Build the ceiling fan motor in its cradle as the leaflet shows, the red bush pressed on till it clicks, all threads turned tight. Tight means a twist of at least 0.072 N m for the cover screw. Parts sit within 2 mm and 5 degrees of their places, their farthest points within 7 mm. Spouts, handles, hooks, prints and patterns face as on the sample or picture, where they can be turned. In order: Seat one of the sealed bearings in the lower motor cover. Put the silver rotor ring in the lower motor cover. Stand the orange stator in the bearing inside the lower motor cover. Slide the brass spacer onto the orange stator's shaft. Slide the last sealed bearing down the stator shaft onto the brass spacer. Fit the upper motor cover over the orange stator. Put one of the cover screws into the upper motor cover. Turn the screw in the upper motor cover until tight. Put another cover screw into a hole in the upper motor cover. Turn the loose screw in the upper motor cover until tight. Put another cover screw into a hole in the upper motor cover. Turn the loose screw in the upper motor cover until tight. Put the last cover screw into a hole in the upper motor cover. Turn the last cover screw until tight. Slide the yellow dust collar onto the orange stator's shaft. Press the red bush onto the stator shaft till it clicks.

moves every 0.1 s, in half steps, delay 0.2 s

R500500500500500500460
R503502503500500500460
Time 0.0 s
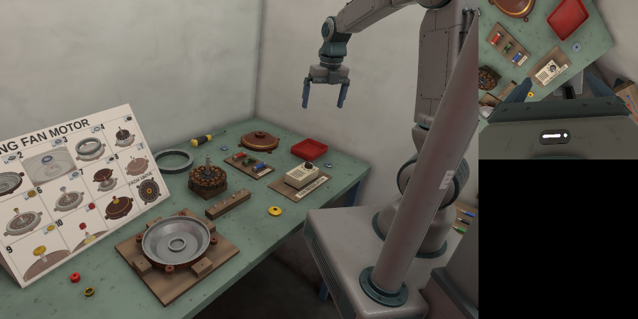C530 R571588489500600500599500516110e594497411

R509508505500500500460
R519528512500500500476
R529556516
R536582520
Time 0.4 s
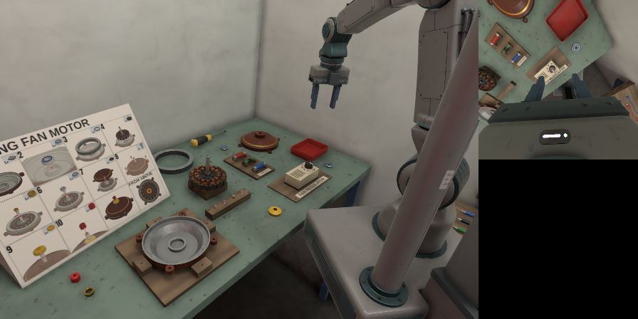C530 R573590490500600501599500516046e593497412

R540596524
R540602524
R540604524
R540602524
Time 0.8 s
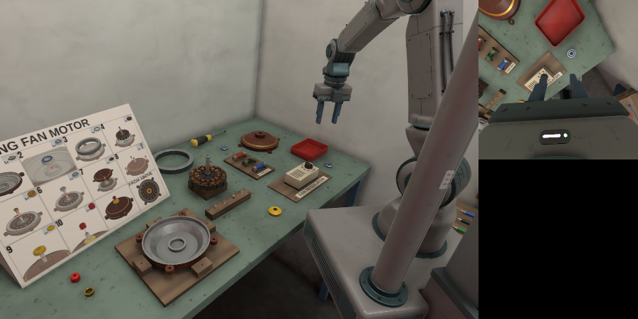C530 R580608495500600500599500516046e589501423

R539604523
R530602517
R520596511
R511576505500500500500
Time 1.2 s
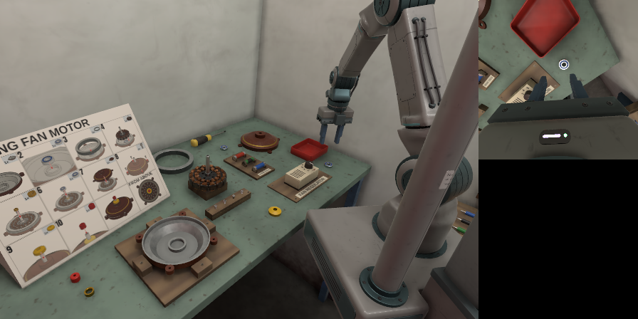C530 R588630500500600500599500516046e585509438

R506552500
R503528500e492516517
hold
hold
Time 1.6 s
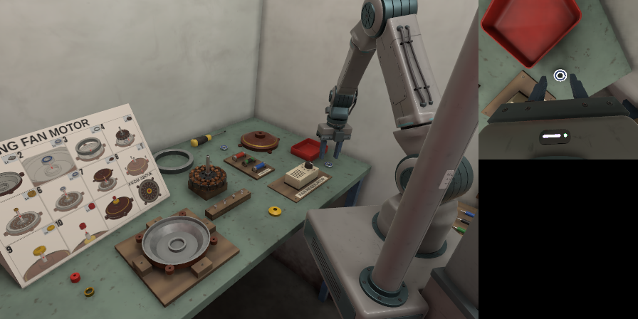C530 R589642500500600500599500516046e584515446

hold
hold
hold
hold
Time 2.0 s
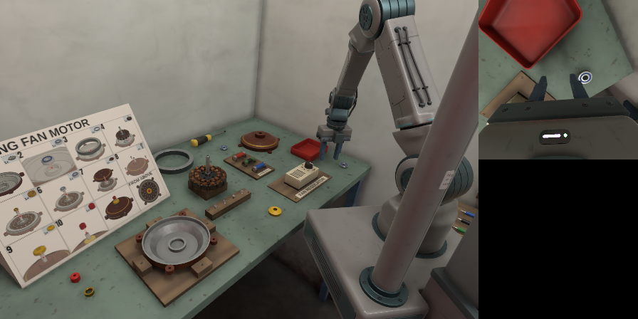C530 R589642500500600500599500516046e584515446

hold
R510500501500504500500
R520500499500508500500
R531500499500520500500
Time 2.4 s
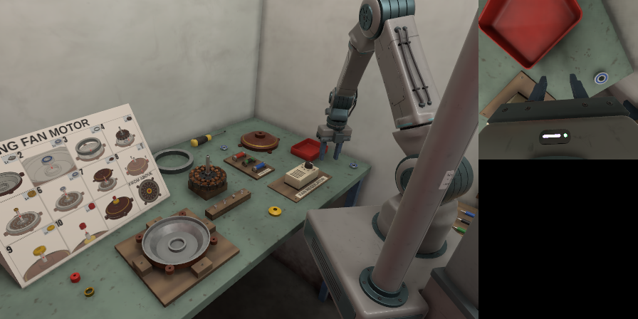C530 R590642500500600500599500515046e584515446

R534500499500530500500
R533500500500536500500
R531500499500536500500
R531500499500536500500
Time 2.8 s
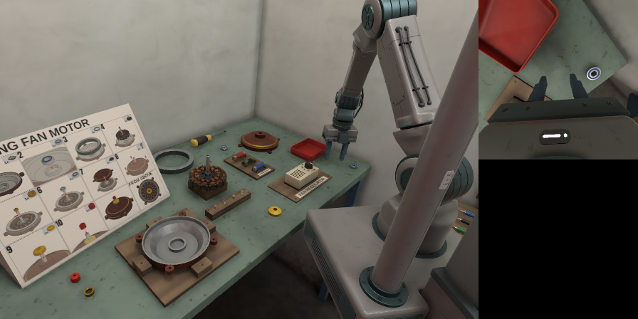C530 R596642500500600500600500497046e585515447

R531500499500536500500
R533500500500536500500
R533500500500536500500
R534500499500536500500
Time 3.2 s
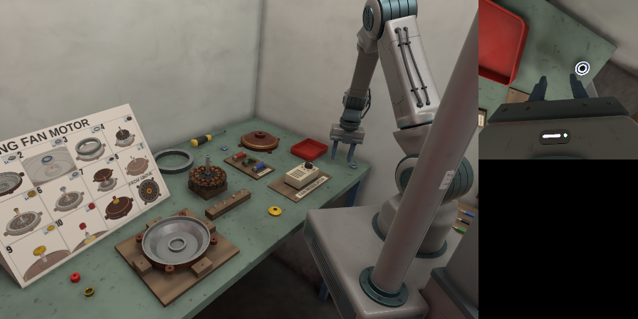C530 R602642500500600500596500472046e586515447

R532500498500536500500
R530500498499526499500
R527500498499514499500
R517500499500504500500
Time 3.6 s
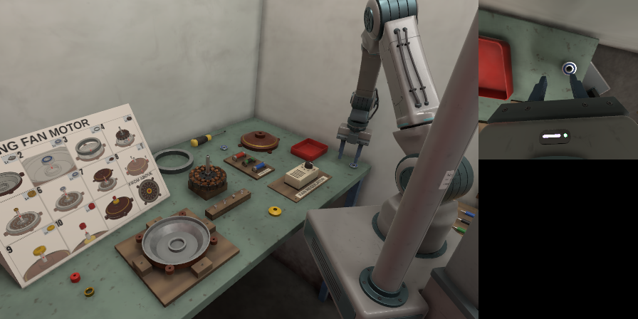C530 R609642500500600500587500450046e588516449

hold
hold
hold
hold
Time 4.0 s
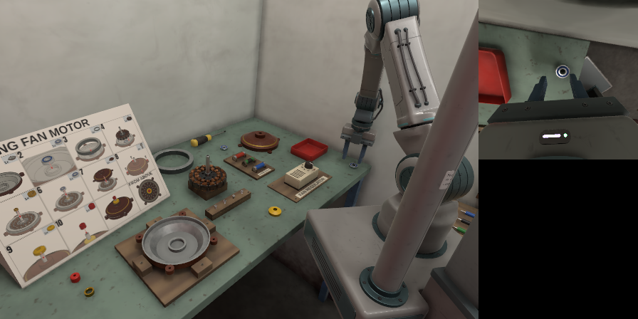C530 R611642500500600500586500448046e589516449

R507500501500504500500
R513500501500510500500
R517500502500512500500
R516500501500512500500
R511500500
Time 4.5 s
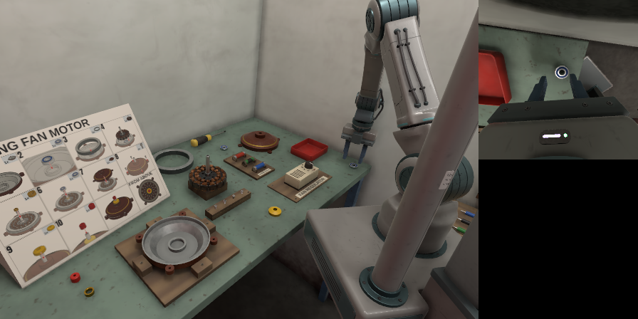C530 R612642500500600500583500445046e589516449

hold
hold
hold
R500502500
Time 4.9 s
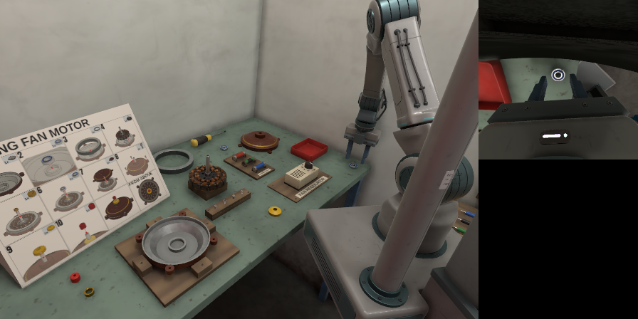C530 R614642500500600500581500441046e590516450

R500506500
R500510500501502499500
R500510500
R500510500
R500510500
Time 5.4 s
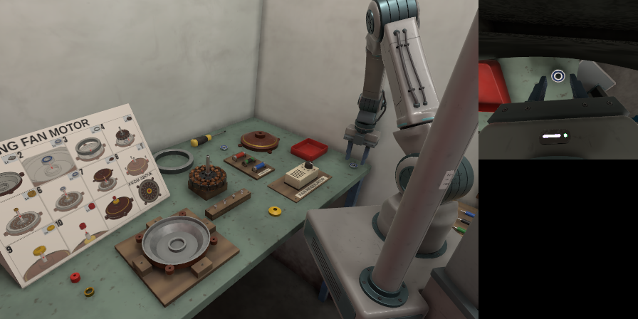C530 R614644500500600500581500441046e589517451

R500512500
R500512500
R500512500
R500512500
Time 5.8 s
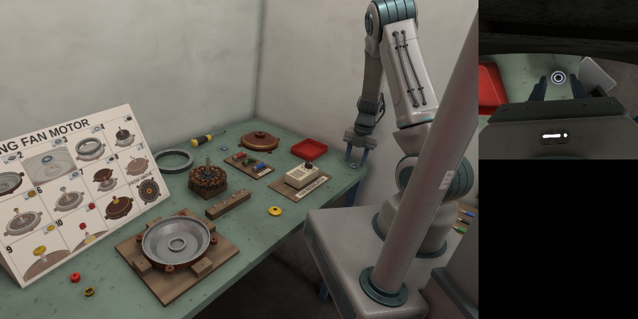C530 R614646500500600500581500441046e590518452

R500508500
hold
hold
R500500500500500500460
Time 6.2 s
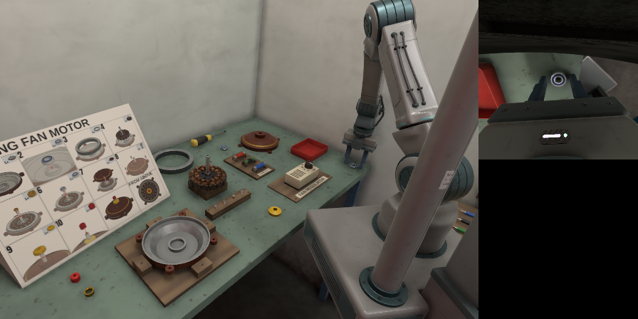C530 R614648500500600500581500441046e590519453

R500500500500500500460
R500500500500500500469
hold
R500498500
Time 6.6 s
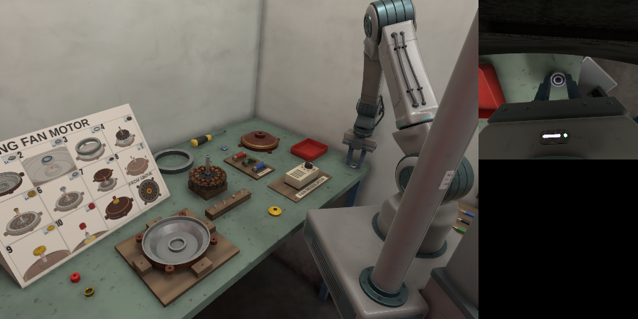C530 R614648500500600500581500441030e590519453

R500486500
R496470496
R481446485500498500500
R461432471
R439430457499494499500e469452419
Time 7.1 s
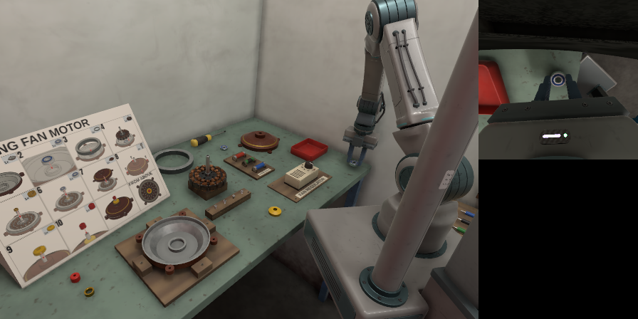C530 R613642499500600500581500441030e589516449

R423442442499492499500e469454413
R413456435499490501500e478458413
R410466432499490501500
R409474431499488501500
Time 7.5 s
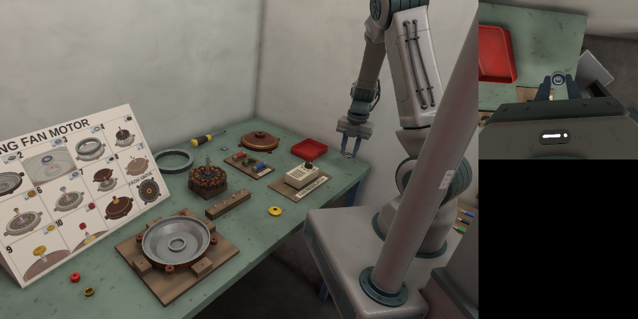C530 R598630488500600500584500445030e584506431

R407480429500488500500
R406484428500488500500
R406488428500490500500
R406492428499490501500
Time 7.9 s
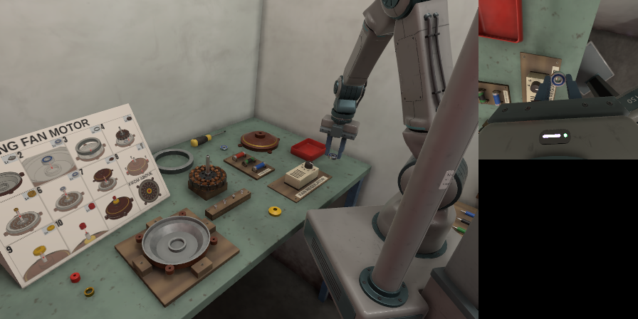C530 R580625474500600500588500452030e583501416

R406494428499488501500
R406496428499488501500
R406498428500488500500
R406500428500488500500
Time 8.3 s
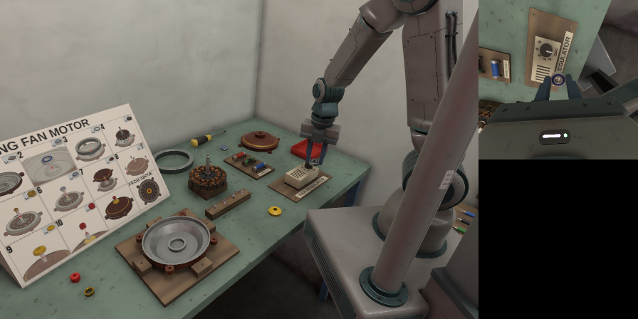C530 R563624461500600500591500458030e582499409

R406500428499488501500
R407502429499490501500
R407502429499490501500
R406504428500488500500
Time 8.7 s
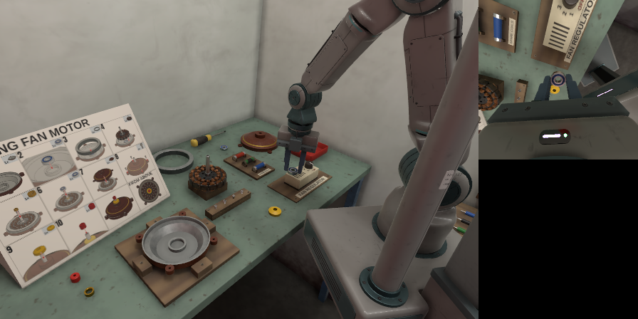C530 R541624444500600500594500467030e578499401

R406504428500488500500
R406506428499488501500e454518467
R406506428499488501500
R406506428499490501500
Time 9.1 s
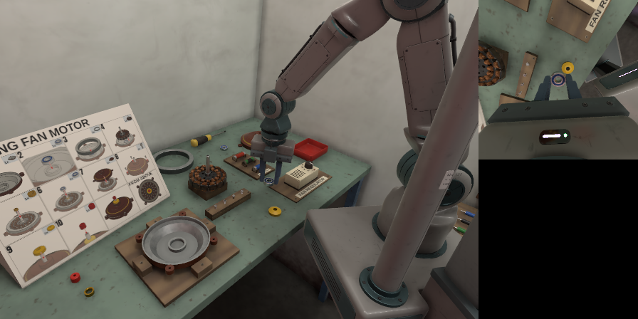C530 R522625430500600500597500474030e569502395

R406506428499490501500
R407510429499488501500
R407510429500488500500
R409512428500488500500
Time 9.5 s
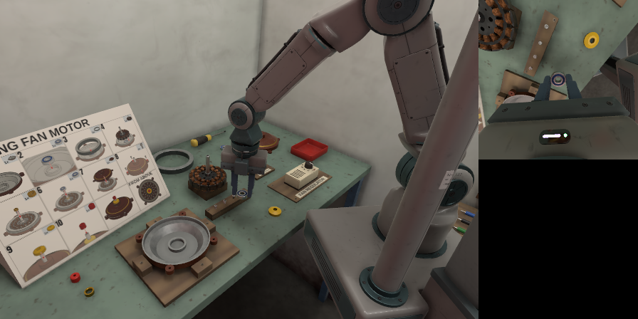C530 R503627415500600500598500482030e559507389

R407514429499490501500
R407518429499490501500
R409522431499490501500
R414528433
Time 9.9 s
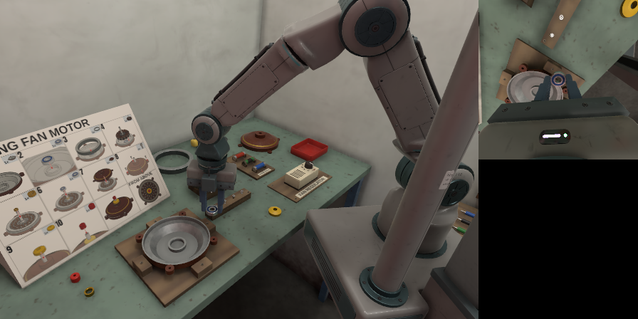C530 R484629401500600499599499490030e548515383

R426534444500496503500
R451534462
R475528480
R491516495500500500500
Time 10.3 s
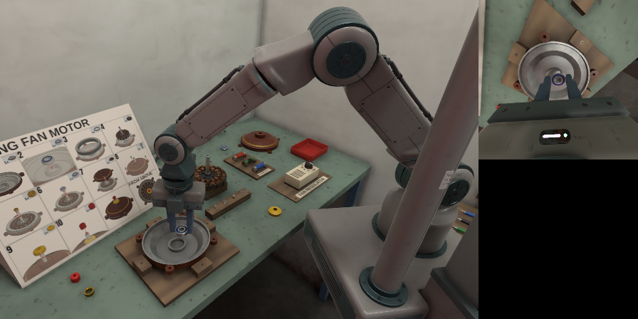C530 R469636389500600500600500493030e538525377

R499506499
hold
hold
hold
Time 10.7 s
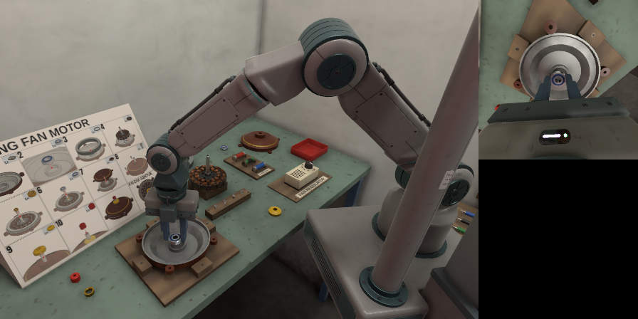C530 R468638388500600500600500493030e537527377

hold
R501502501
R503504503
R506508503
R504510501
R503510500
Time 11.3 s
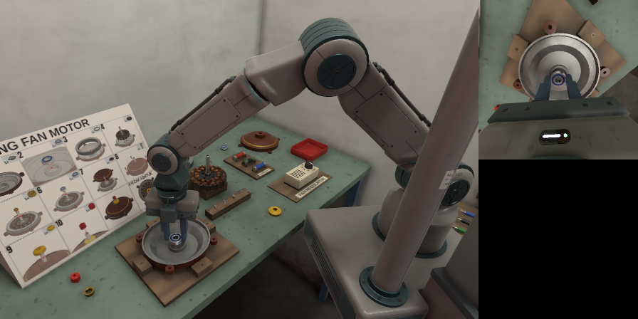C530 R468639388500600500600500493030e537527377

R500510500
R500510500e496506493
R500510500
R500508500
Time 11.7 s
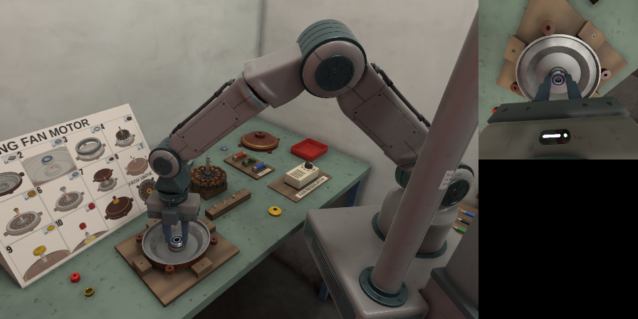C530 R468641388500600500600500493030e536528377

R500500500
hold
hold
hold
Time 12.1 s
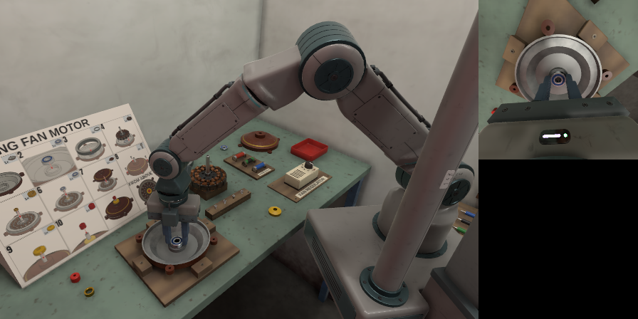C530 R468641389500600500600500493030e536529376

hold
hold
R500500500500500500510
R500500500500500500508
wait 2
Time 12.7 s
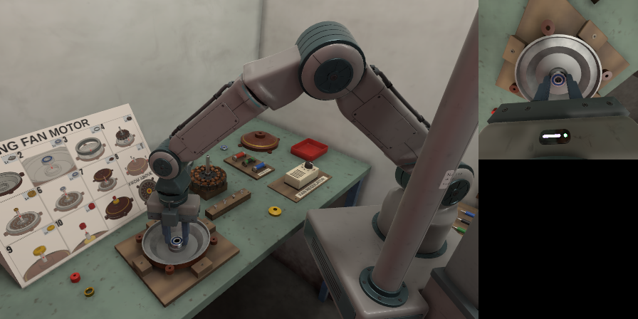C530 R468641388500600500600500493040e536529376

hold
R501494501
R501486501
R500486500
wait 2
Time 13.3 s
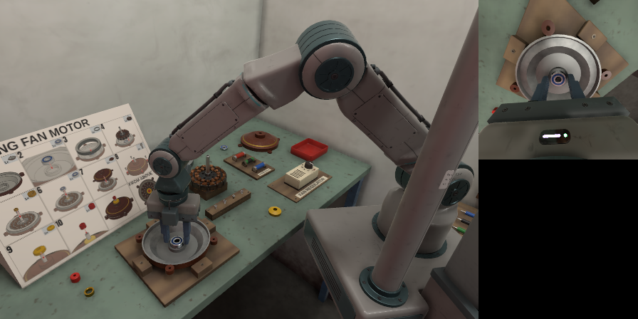C530 R468640389500600500600500493038e536528376

hold
hold
hold
R501500501500500500477
R501502501
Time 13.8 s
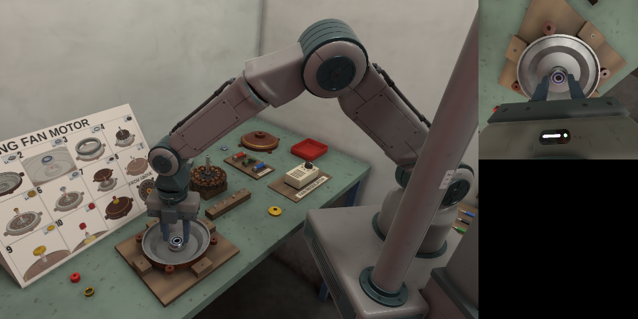C530 R468639388500600500600500493038e536528376

R500506500
R501512499
R500514500
R501516501
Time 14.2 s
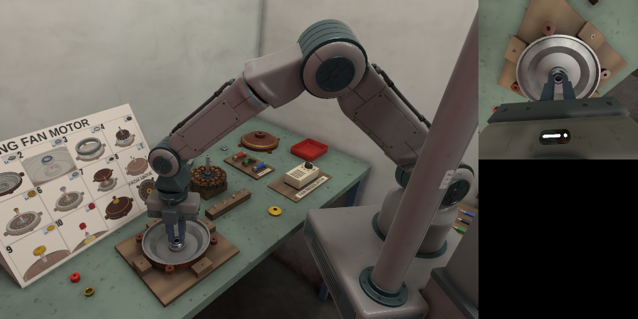C530 R468640388500600500600500493015e536528376

R501522501500500500500
R501528501
R501532501
R501538501
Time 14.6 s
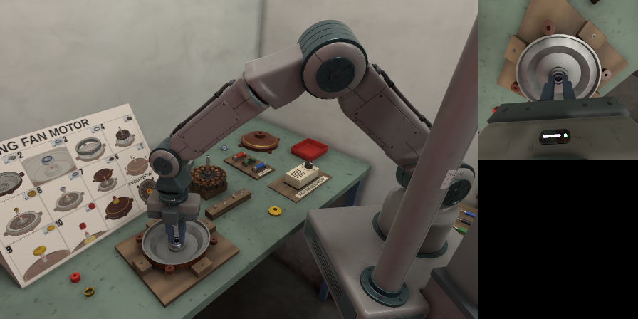C530 R468640388499600500600501493015e536528376

R500540500
R501536501
R501536501
hold
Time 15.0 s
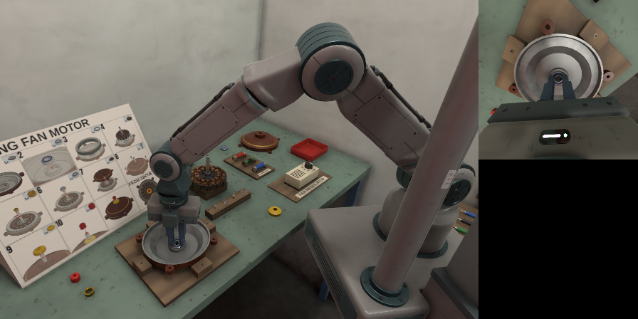C530 R468642388499600500600501493015e535529376

hold
R501532501
R501518501
R501504501
R501500501
hold
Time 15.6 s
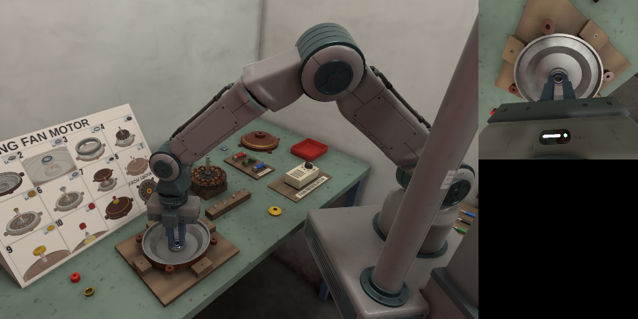C530 R468642388500600500600500493015e535529376

hold
R500486500500500500540
R502470504500500500540
R505450521501498501540
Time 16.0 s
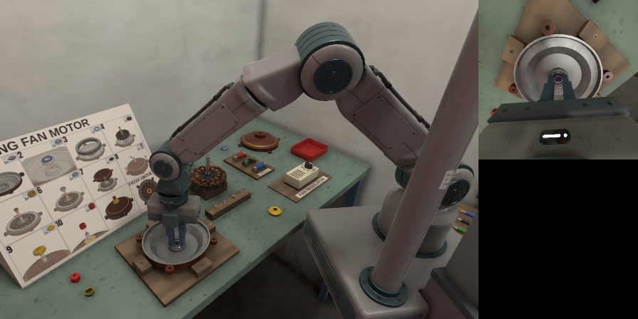C530 R468641389500600500600500493027e536529376

R513440545503496500533
R519444576506492500500
R524460597508488500500
R529476609508486500500
